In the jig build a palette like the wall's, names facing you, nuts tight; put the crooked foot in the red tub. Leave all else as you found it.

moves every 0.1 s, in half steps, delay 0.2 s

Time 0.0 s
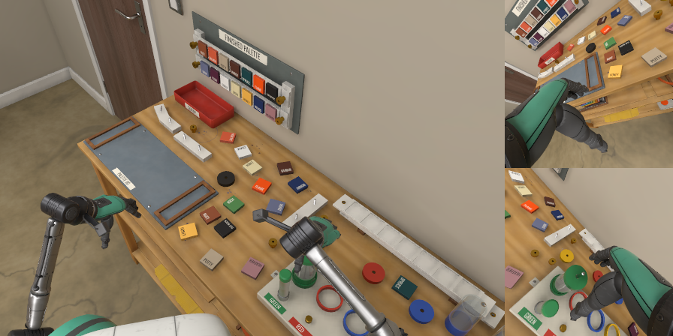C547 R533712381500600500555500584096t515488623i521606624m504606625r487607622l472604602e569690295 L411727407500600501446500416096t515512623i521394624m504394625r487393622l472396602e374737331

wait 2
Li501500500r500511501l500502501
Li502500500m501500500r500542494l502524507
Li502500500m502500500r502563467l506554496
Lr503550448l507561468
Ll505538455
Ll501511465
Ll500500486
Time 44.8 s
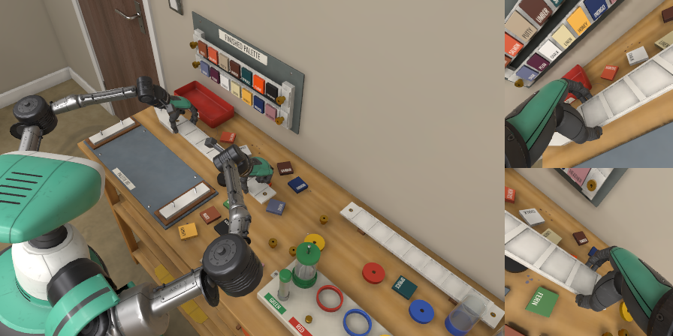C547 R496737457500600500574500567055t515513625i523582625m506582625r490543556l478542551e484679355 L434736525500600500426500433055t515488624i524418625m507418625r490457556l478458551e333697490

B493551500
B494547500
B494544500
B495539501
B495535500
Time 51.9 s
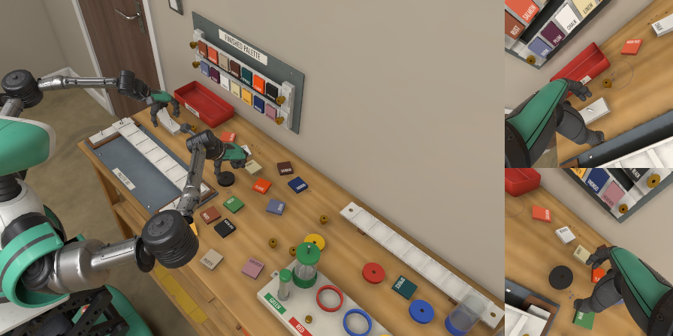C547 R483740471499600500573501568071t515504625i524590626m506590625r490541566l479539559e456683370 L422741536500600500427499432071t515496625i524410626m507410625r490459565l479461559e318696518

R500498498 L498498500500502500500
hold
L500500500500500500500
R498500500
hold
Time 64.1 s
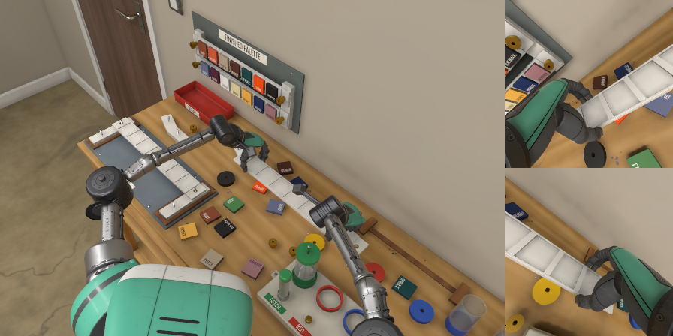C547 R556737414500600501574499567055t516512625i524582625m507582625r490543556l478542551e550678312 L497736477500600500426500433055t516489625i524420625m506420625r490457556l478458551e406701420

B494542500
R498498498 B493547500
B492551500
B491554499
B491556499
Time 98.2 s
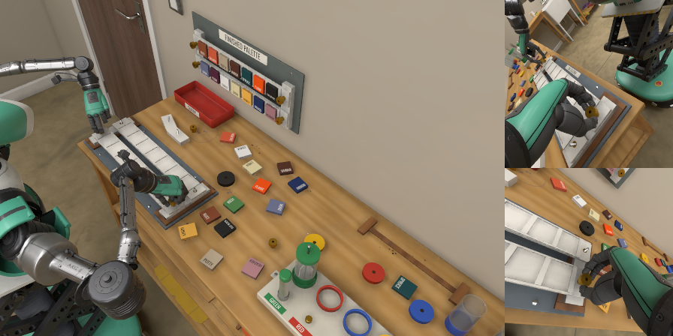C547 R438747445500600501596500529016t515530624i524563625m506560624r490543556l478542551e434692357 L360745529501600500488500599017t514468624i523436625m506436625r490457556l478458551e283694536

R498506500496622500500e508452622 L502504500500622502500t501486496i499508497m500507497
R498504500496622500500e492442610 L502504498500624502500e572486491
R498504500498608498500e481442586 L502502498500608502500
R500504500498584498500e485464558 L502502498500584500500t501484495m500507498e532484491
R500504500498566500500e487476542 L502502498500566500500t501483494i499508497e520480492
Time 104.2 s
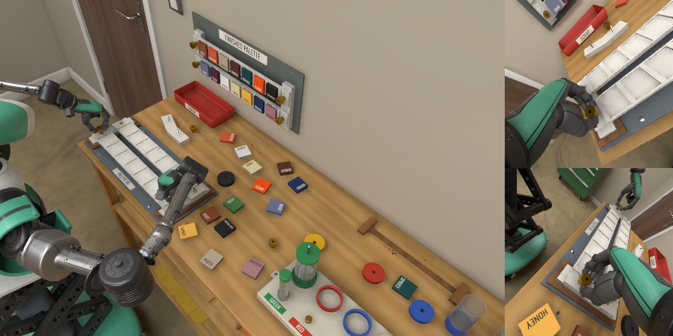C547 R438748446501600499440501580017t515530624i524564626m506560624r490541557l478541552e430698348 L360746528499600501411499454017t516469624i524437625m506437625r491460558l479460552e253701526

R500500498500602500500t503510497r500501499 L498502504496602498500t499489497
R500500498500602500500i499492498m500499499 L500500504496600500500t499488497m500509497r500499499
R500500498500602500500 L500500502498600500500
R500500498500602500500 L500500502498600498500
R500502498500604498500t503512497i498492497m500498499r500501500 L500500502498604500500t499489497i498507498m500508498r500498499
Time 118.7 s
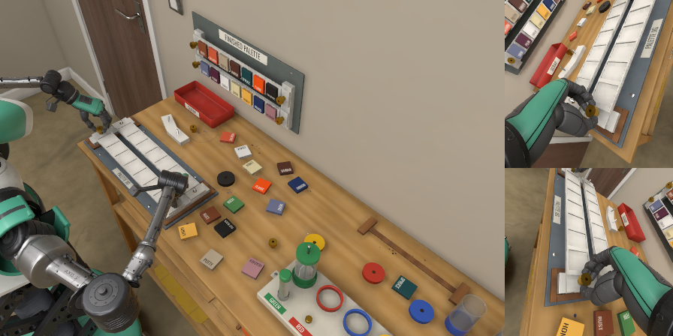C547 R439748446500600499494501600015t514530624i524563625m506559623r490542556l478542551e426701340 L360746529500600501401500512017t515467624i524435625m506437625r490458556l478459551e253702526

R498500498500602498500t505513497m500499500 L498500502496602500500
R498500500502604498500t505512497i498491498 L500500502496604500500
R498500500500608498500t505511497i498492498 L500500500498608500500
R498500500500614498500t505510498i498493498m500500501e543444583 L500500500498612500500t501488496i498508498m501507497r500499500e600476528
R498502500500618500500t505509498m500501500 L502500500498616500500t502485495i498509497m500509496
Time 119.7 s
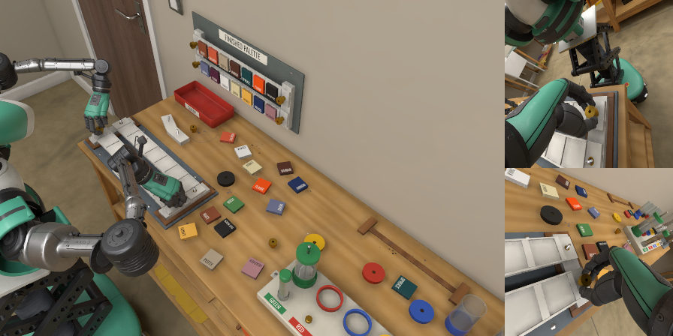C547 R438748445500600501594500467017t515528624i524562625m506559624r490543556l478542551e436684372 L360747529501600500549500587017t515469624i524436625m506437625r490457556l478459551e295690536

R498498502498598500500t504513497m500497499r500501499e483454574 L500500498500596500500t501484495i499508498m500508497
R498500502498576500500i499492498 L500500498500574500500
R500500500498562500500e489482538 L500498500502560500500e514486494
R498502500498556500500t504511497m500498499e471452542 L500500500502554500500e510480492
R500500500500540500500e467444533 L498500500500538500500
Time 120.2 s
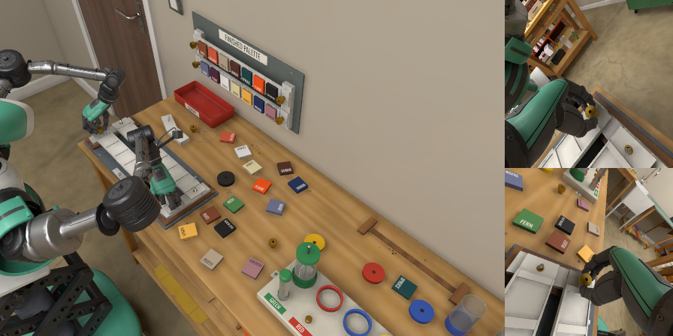C547 R437748445500600500542500409016t515529624i524562626m506558624r490543556l478542551e433676389 L360747529501600499597500526017t515469624i524436625m506437625r490457556l478459551e305687534

Rt504510498i498493498m500501500
Rt504509498
Ri498494498 Lt501483495i498508498m500508497
Rt504508498i499494498 Lt501485495i499507498m500507497
Rt502503499i500498499 Lt500494498i500503499m500503499
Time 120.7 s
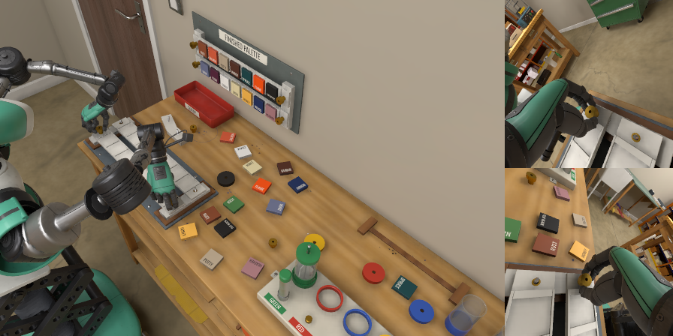C547 R437748445500600500526500403017t515529624i524563626m506559624r490543556l478542551e429669393 L360747529500600499600500509017t515469624i524437625m506437625r490457556l478459551e305685534

R500500500500496500500t500499500i501500500 L498498500500498500500t500501500i501500500m500499500
Rt500499500i500501500m500501500 Li500499500
R500498500500496498500t500499500i500502500m500502500 L500498500500496500500t500501500i500498500m500498500
R500498498500464500500t500498500i499503500m500503500 L500500500500462500500t500501500i500497500m500497500
R502498498500420500500t500496500i500505500m500506500r500500501e495486466 L500500500500418500500t500504500i500495500m500495500e488508504
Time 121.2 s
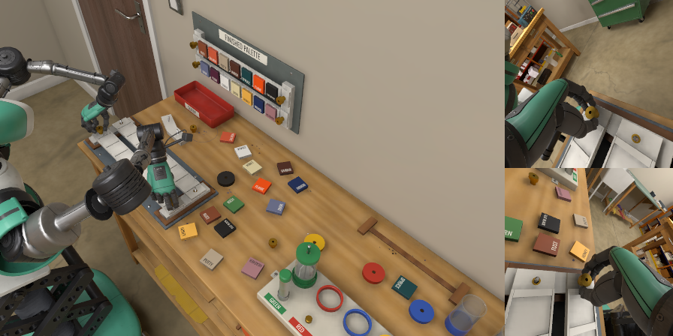C547 R437748445501600500528500404020t515527624i524564625m506560624r490543556l478542551e429669393 L360747529500600499599500511021t514472624i524436625m506436625r490457556l478459551e305685534

R502498498500390502500t500494500i500507500m500509501r500500503l500500503e503498440 L500500502500388500500t501506500i500494500m500494500r500500503l501502503
R502496498500380500500t500496500m500508501r500498506l501498505e515524416 L500498502500380500500m500495500r500502506l500502505
R502498498500378500500m500505501r500499503l500499503e526562392 L498498502500378500500i499497500r500501503
R502500500500380500500m500503501r500498505l500498504e526590378 L498498500500378500500r500502505
R502500500500380500500r500499504l501498503e512604368 L498500500500380500500m501499500r500501505l500500502
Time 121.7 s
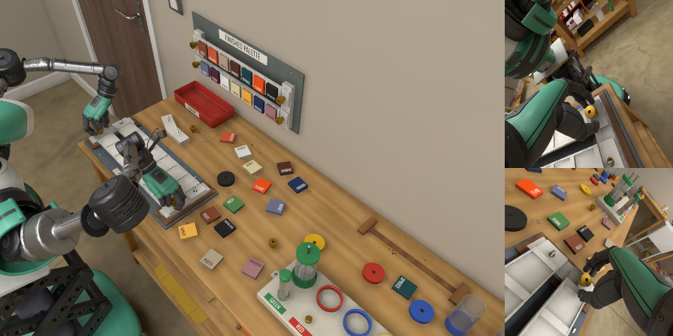C547 R438747445500600500593500462034t515522624i524572625m506570625r490542561l478540555e432673376 L360747529500600500553500585034t515477624i524429625m506429625r490458561l478461555e297688536

R504498500502380498500r500498503 L498498500500380500500
R502498500502382498500r500500502l500500502 L496498500498380500500l501500502
R502498500502384500500r500500502 L496500500500382498500
R502498502500388500500 L496500500500388498500l500500502
R502500502502394500500 L498500498500394500500
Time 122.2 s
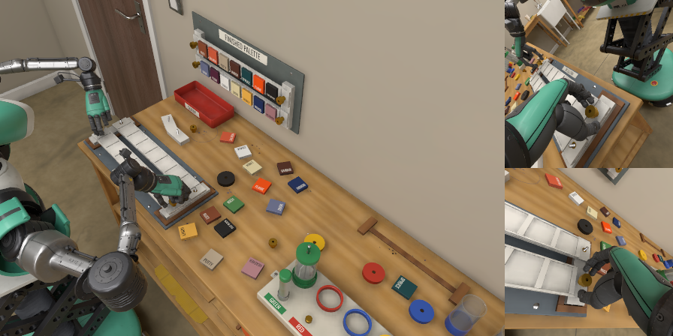C547 R438747445500600499579500561036t515521624i524572625m506572625r490540565l478539559e429696345 L360747529499600500452500588035t515478624i523428625m507428625r490459566l479461558e271693534

R502500502502398502500 L498500498500398500500l500500501
R502500502502400502500l501500500 L500498496500400500500
R502500504500400502500 L500498496500400500500
R500500504500400502500 L500498496500400500500
R500500504500398502500 L500500498500400500500
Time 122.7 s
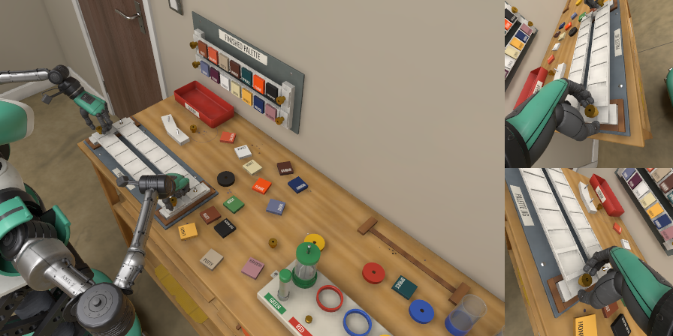C547 R438747446501600499500501600036t515521624i524572625m506572625r490540566l479539559e426702339 L359747529499600500401500516035t515478624i523428625m507428625r490459566l478461559e253702527

R498498502502398502500 L500500498500398500500
R498498502502396500500 L502500498500396502500
R498500502502392500500e537472585 L502500498502392502500
R498502502500386500500 L502500500502386502500
R498500500500382500500e528476606 L502500500502380502500e617430538
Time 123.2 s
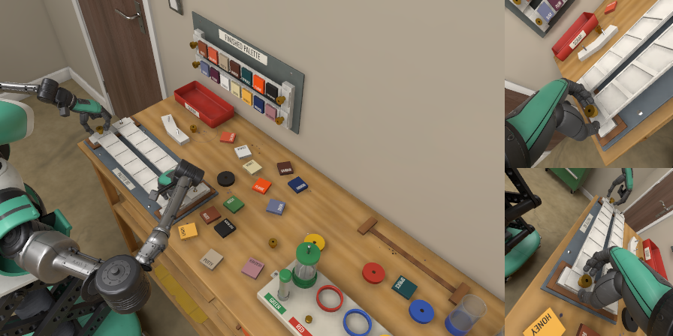C547 R438747446501600500421500561036t515521624i524572625m506572625r490540566l479539559e434696356 L359747528500600499426499432035t515478624i523428625m507428625r490459566l478461559e257699529

R496500500500380500500 L502500500500378502500e636422526
R498500498498380498500e512478600 L502498500502378504500
R498502498498378498500e503478592 L502498502502378504500
R498500496498378498500t500504500i500496500m500496500 L502498500500378504500t500497500i500503500m500504500e618452490
R498500496498378498500t500510500i500490500m500490500 L502500500498378504500t500491500i500508500m500509500e602448478
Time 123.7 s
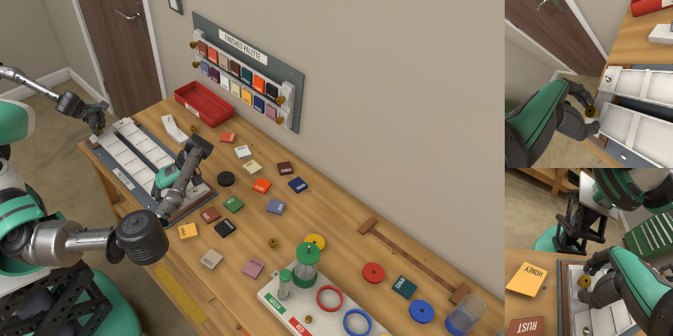C547 R437747446500600501408500461036t515521624i524572625m506572625r490540566l479539559e438690380 L360747528502600500522499403035t515478624i523428625m507428625r490459566l479461559e287684534

R500500496500392498500t500503500i500498500m500499500 L502496500500390504500t500490500i500511500m500511500e578452475
R500500496500436498500t501513497i499494498m500494498r500500498l500500499 L500496498500434502500t500494499i500502500m499502499
R500500498498476498500t503525491i498489496m500490495r500500497l500500497 L500496498500476500500t501484495i499506498m499507497r500500498l500500498
Rt504536484i498483494m499483492 Lt504472488i498512495m499513493r500500497l501500497
R500498498500516498500i498484494m499488494r500500497l501500497 L498498500500516500500t503473489i498513495
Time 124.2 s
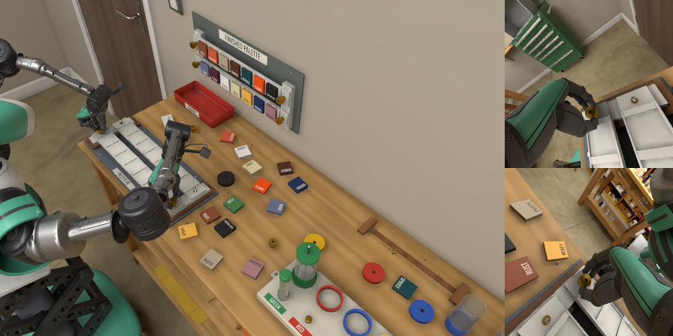C547 R437748446500600500456500410017t514531623i524564624m506562623r490540565l479539558e438688390 L361747528501600500581499442019t515469624i523435625m506436625r490459565l478461559e303676531

R500498498500562498500t505532486i497482494m500489496r500500497 L498498500500560500500t502478492i498513496m500511496r500500497l501499497e470494500
R500498498500604498500i496481493l501501498 L496498498500602500500r500500497
R502498500500624500500m500492497r500500497l500500498e503508438 L496498498500624500500t502477491l500500498
R502498500500628500500t508529487i497482494m500494497l500500498 L496500498500626498500t503473489i498514495m500512495r500500497l500500498
R502498500500630500500t508526489i498484495m500495498r500500497l500500498e494510404 L496500498500628498500t503471488i498515495m499513495l500500498e368566508
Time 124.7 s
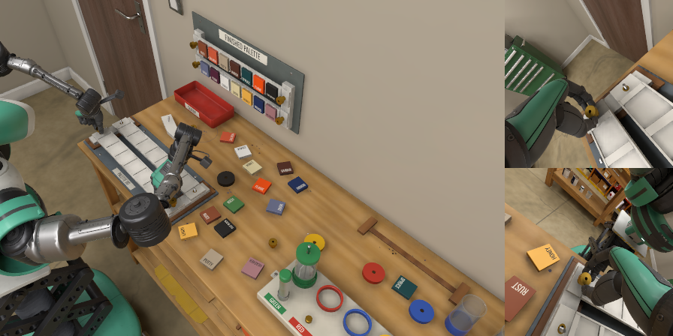C547 R437748446500600500414500449012t512533623i523564625m506557622r491540560l479540554e438690383 L360747528500600499534499406016t515468624i523436625m506437624r490459561l479460555e292676532

R502498498500628500500t509522491m500498499l500501498 L496500498500626498500t503469486i498517494m499514494r500499497l500499498
R502498496502624500500t510519493i498487496m500499500r499501498 L496500500500622498500t503470487l500499498
R500498496502620500500t510517494m499500500l500501499 L496500500500618498500t502472488i498516495m500513495
R500498496502616500500t510516495i497488496l500501499 L496500500500612498500t502473489i498515495r499499499l500499499
R498498496502612500500t511515495i497489496m500501500r500501499e461520409 L496500500498608498500t502474489m500512495r499499499e454544479
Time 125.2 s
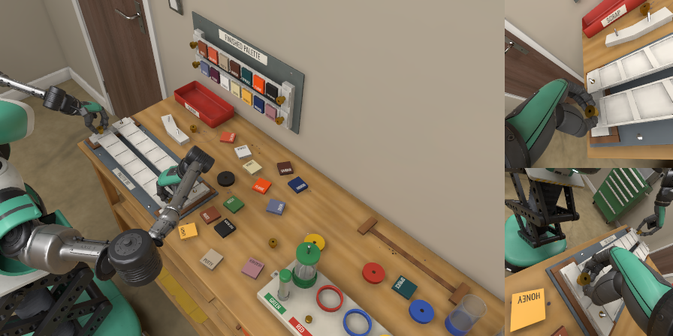C547 R439748446501600500415501553011t510534623i525563625m506557622r490541557l479541552e435695359 L360747528499600500433499426015t515467623i524436625m505437624r491459557l479459552e259696529

R498498496502608500500t511514496l500501499 L498500502498604498500t502475490i498514495e466534481
R498498498502604500500i498489497m501501501r500502499 L498500502498602496500t502476491i498513496m500511496r500499499
R496500498502604502500t509517494i498488496 L498500504498602496500t502477492
R496498498502604500500t509519493i498487496m500498500 L498500504500602498500t502478492
R496500498502604500500m500496498 L500500502500602498500
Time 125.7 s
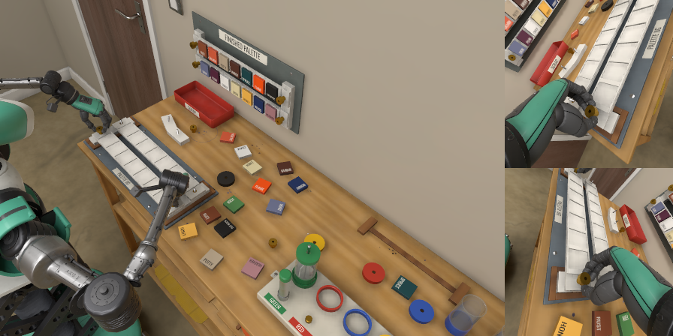C547 R439748446500600499492501600014t514533623i523565625m506558623r490543556l478542551e426701340 L360747529500600500400500509016t515467624i524436625m505437625r490457556l478458551e252703526

R496500500502604500500 L500500502500604500500t501479492i498512496m501510496
R496500502502606500500t507519493 L500500502500606500500t501480493
R496500502502610498500m500499499e529456552 L500500502500608500500t501481493i498511496m500509496e591472533
R496500502500616498500 L500500502500614500500
R496500502500620498500e544422611 L500500502500618500500e608474520
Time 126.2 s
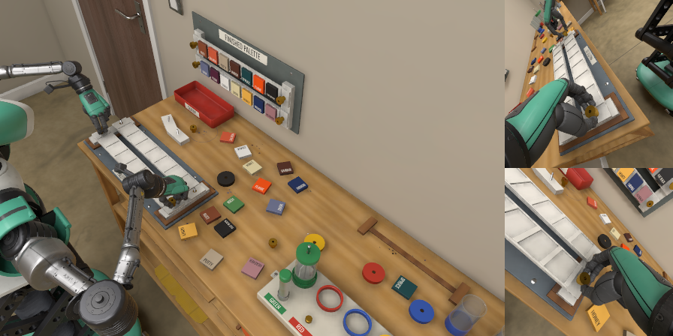C547 R439748444499600499574501567012t513533623i523564625m506556622r490543556l478542551e428699343 L360747529500600500447500585016t515468624i524437625m506437625r490457556l478458551e269696534

R498500504500624498500 L502500500498622500500
R498498504502616498500e526440626 L500500500500614500500e598482506
R498498504500574498500 L500500500500574500500t500477491i498514495m500510496
R500498504500532498500t512518494i499488496 Lt498476491
Lt497476490i498515495
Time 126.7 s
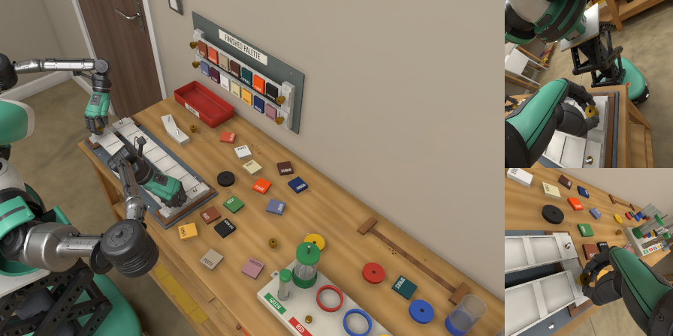C547 R438748444500600500598500481011t510534623i523563625m506556622r490543556l478542551e435684369 L361747529501600500537500593016t519468624i524435625m505438624r490457556l478458551e293691537

Rt513517494
Rt509511496i499492497
R502498502502498500500t503503499i499498499 Lt496476491m501508497
R500498500502496500500t500499500i500501500m500501500 L496500500500500500500
Rt500499500i500501500m500502500 Lt496477491
R500498502500492498500t505499502i501502501m500507504r500497510l501497509
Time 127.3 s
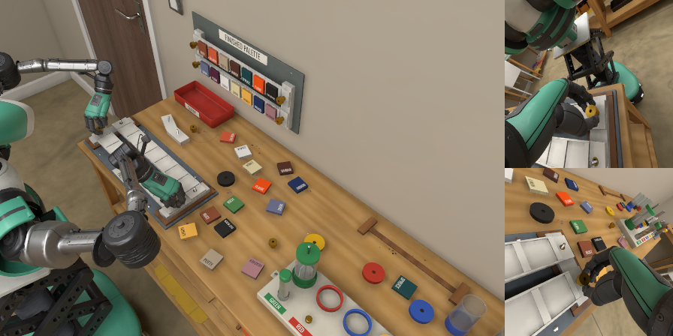C547 R438748444500600499598500479011t511533623i523563625m506555621r490543556l478542551e435684369 L361747529500600500538500592015t516468624i524436625m505439625r490457556l478458551e293691537

R502498504500466498500t506510498i500496499m500501502r500498509l501497508 Lt498479492i497514495m501506497
R502498506502446500500t507522493i499490497m499494499r500499504l501499504
R502498504502458500500t507528489i498487496m499489495r500500497l500501498 Lt499480493i498513496m501506498
Rr500500497l501500497 L496500502i498513496
Rt506523491i498487496m500497499r500500497l500500498 Lt499479492
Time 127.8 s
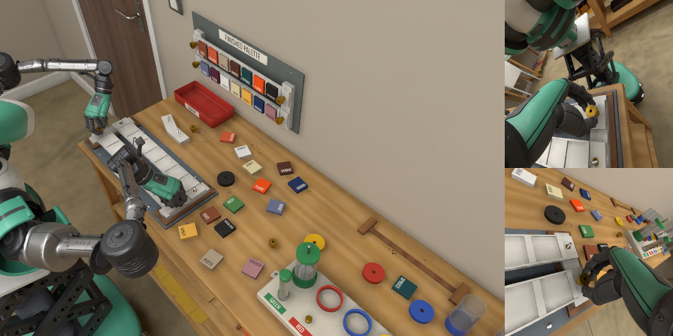C547 R438748444500600499600500504011t511533623i524564625m506555623r490541563l479539557e434688361 L361747529501600499539500592016t515468624i524436625m506438625r490457556l478458551e293691537

R502498506502508500500t506520493m500503502r500500497l500501498 L496500502500508500500
R502498504502536500500t506517494i499490497m501504503l500501498e505480540 L496500502500536500500
R500500504502558500500t506514496i499492498m501504503r500501497l500501498 L498500502500558500500
R500500504500546498500t506511497i499494498m501504502l500501498 L498500502500544500500
Rt507508498i499495499m500503501
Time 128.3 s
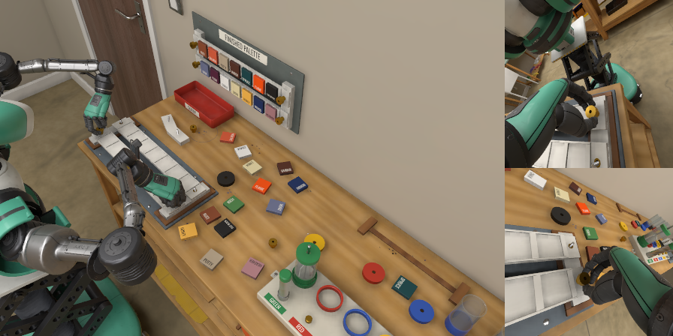C547 R438748444500600500600500492008t510535623i524564625m506553622r490540559l479540553e435685367 L360747529501600499553500585016t515469624i523437625m506438625r490457556l478458551e297691536

R502498504t509505499i499496499r500501499l500501499
R502498504502502500500t509504499 L498500502502500500500
Rt506503500i499497499 Lt497485495i499508498m500505498
R500498502500500500500t501502500i500499500 L498498500500500500500t499496499i500502500m500501500
R500498500t500501500i500501500r500499500 Lt500501500i500499500m500499500
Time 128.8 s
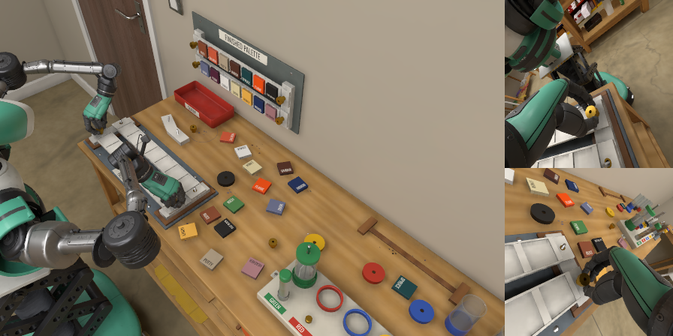C547 R438748444500600500597500478011t509534623i524563625m506557624r490542556l478542551e436684370 L360747529500600499564500577016t516469624i523436625m506438625r490457556l478458551e299691536

Rt500500499i500502500m500501500 L500498500t500501500i500499500m500498500
Rt501499500i500503500m500502500 Lt499501500i500498500m500498500
Rt501498500i500503500m500503500 Lt499502500i500498500m500498500
R500494500t502493500i500506500m500509500r500500502l500499501 L500494500t499506500i500494500m500493500r500501502l500501501
R502470498500498500500t505487501i500509500m500513501l501497503 L502472500500496500500t499508500i500493500m500492500r500500504l501502503
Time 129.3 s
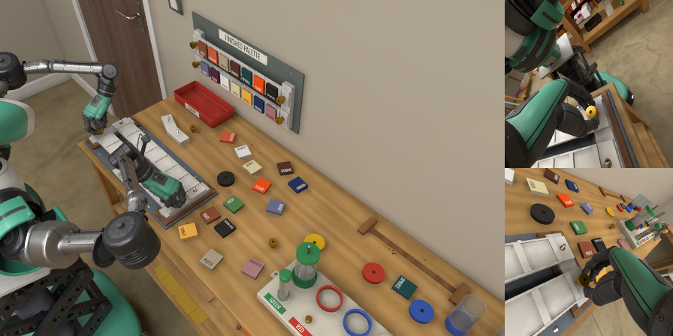C547 R438748444501600499598499478015t508532623i524566625m506559624r490541557l478542551e436684369 L360746529500600499564501577022t517472624i523434625m506435626r490457556l478458551e299691536

R514450494500494500500t506489501i500506500r500499506l500499503 L510452502500488500500t499506500i500495500r500501503l501502506e502480496
R548452479500482500500t505494501i500502500m500506501r500499504l501499506e487508440 L528454504500468500500r500502506l500501503e508480496
R581470465500472500500t502499500e483530414 L546468505500448500500r500501504l500500502e514488498
R601486458500464500500t501501500m500501500r500500502l501499504e476544404 L560484507500432500500r500499503l500500502e514498496
R607496456500462500500m500501500l500500502 L568496507500424500500r500500502e510498498
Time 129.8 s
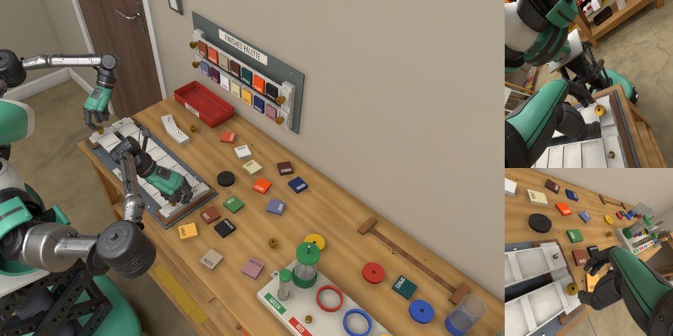C547 R447739441500600499599500489037t514520624i524573625m506572625r491540562l479539557e433686359 L366738530501600499546501589037t516479624i523427625m506427626r490460563l478460556e300688535

R607500456502460498500r500500502 L568502509500420500500r500500502e508500500
R607498456502460498500r500500502 L568500511500420500500r500501502l500500502e502500500
R607500456500460498500 L568500509500420498500e494496500
R609498456500460498500r500500502 L568500509502420498500
R609498456502460498500 L568500509502420500500l501500501
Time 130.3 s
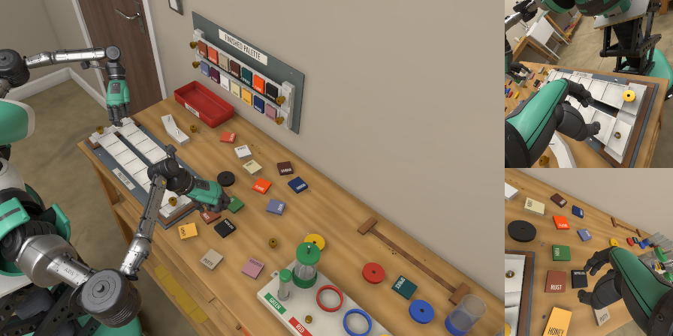C547 R477738428500600499596500528037t515521624i524573625m506573625r491540565l479539559e427699341 L385737532501600499473501596037t516479624i523427625m506427626r490460566l478461559e302688535

R609500456502462500500 L570500509500420500500e494502502
R609500456502462500500 L570498509500420498500
R607502458500462498500 L570500511502420498500
R599512462500464498500e516482528 L568498509502420498500
R584526469502470498500e519482532 L568498507502420498500
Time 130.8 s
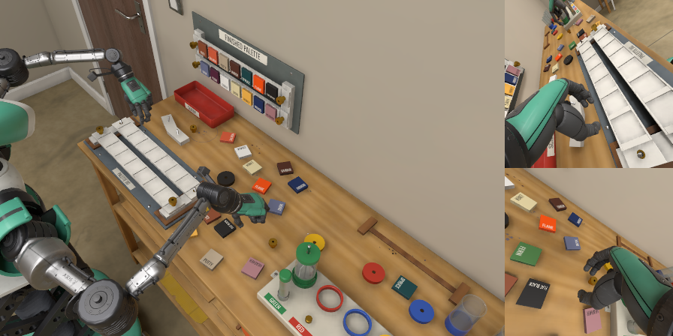C547 R502739418500600500583501555037t515521624i524573625m506573625r491540566l479539559e427700341 L401737534500600499421500561037t515479624i523427625m506427626r490460566l479461560e303686535

R550536481502482498500 L568498507502420498500
R520540492 L568502509502420500500e544458473
R504526500500498500500 L570500509502420500500e554466469
L570500509502420500500e564480469
L570498509502420498500e571490467
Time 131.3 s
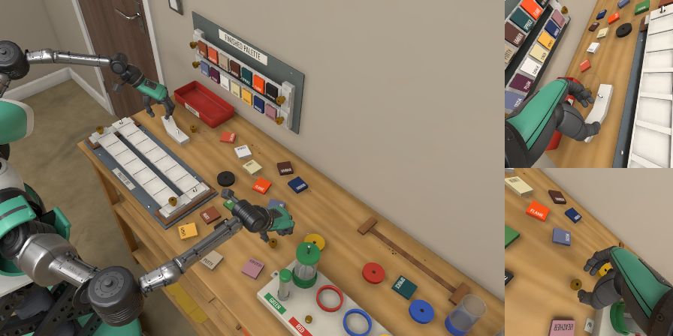C547 R513746413500600500574500567037t515521624i524573625m506573625r491540566l479539559e429699345 L419737536499600499400499495037t515479624i523427625m506427626r490460566l479461560e312676529

L570498507502420498500e581498461
L568498507502420498500e591500449
L566504507502424500500e597518444
L558518507502434500500e589538451
Re500500500 L546536505502448500500e575556461
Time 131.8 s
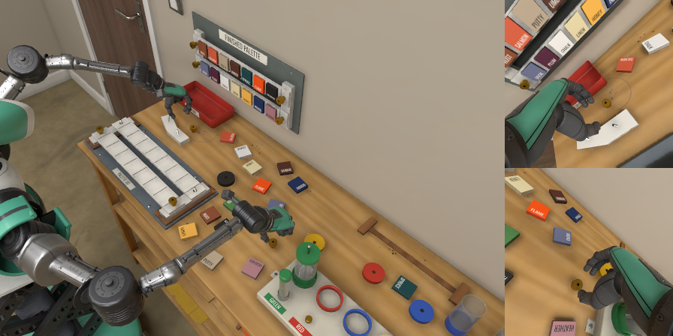C547 R513746413500600500574500567037t515521624i524573625m506573625r491540566l479539559e429699345 L436737539500600499426499432037t515479624i523427625m506427626r490460566l479461560e333676518

L526542504502468500500e546554481
L510542500e520540498
L500522502e502516504
Le500504502
hold
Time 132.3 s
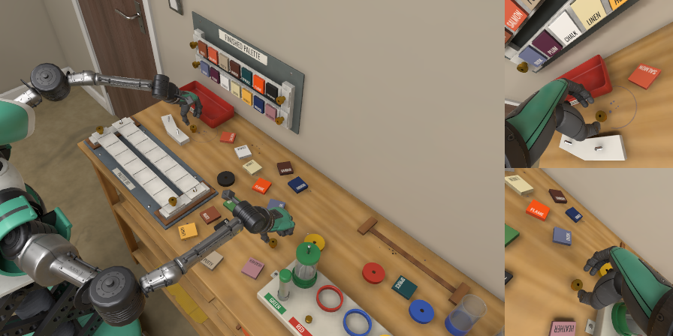C547 R513746414500600500574500567037t515521624i524573625m506573625r491540566l479539559e429699345 L443746540500600499446499416037t516479624i523427625m506427626r490460566l479461560e344687513

hold
hold
hold
hold
R500500502 L500500500
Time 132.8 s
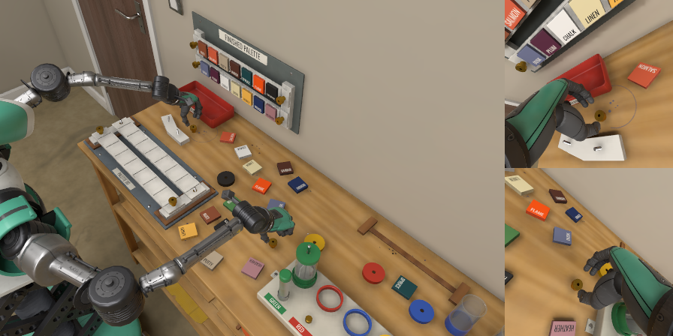C547 R513746413500600500574500567037t515521624i524573625m506573625r491540566l479539559e429699345 L443746540500600499445500416037t516479624i523427625m506427626r490460566l479461560e344687513

hold
R500500500
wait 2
R498512500 L498512500500498500500
R498532498 L500530500
R498544498 L500542500
